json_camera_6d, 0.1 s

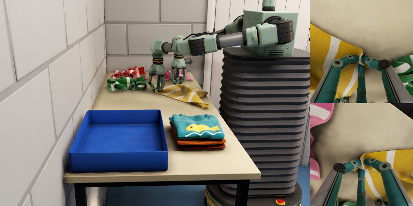R 142 -131 1955, -1 95 31, -2 31 -95, 13, tips 0 -10 148, 12 8 147, -17 9 147. L 11 -77 1791, -3 94 33, -97 6 -26, 13, tips 0 11 147, 14 -8 147, -15 -8 147. Base. Camera 506, 1 -95 -31
{"right": {"position": [0.142, -0.131, 1.955], "rotation": [1.000, 0.019, -0.010, -0.016, 0.310, -0.951], "gripper": 0.013, "thumb": [0.000, -0.010, 0.148], "index": [0.012, 0.008, 0.147], "middle": [-0.017, 0.009, 0.147]}, "left": {"position": [0.011, -0.077, 1.791], "rotation": [0.259, 0.332, -0.907, -0.965, 0.056, -0.255], "gripper": 0.013, "thumb": [0.000, 0.011, 0.147], "index": [0.014, -0.008, 0.147], "middle": [-0.015, -0.008, 0.147]}, "base": [0.000, 0.000, 0.000]}

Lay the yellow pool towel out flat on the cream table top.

{"right": {"position": [0.143, -0.128, 1.957], "rotation": [1.000, 0.012, -0.012, -0.015, 0.313, -0.950], "gripper": 0.000, "thumb": [0.000, -0.007, 0.147], "index": [0.011, 0.007, 0.147], "middle": [-0.015, 0.008, 0.146]}, "left": {"position": [0.011, -0.074, 1.790], "rotation": [0.260, 0.329, -0.908, -0.965, 0.055, -0.256], "gripper": 0.000, "thumb": [0.000, 0.006, 0.147], "index": [0.009, -0.006, 0.147], "middle": [-0.013, -0.008, 0.146]}, "base": [0.000, 0.000, 0.000]}
